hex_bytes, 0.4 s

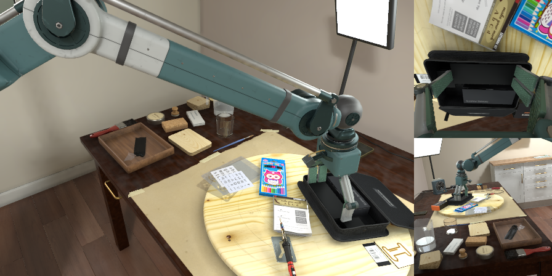R 376 626 652, 12 99 2, -18 0 98, 154. Camera 684, 0 53 85, 100 0 0

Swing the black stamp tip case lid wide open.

7F680574B80080080012D
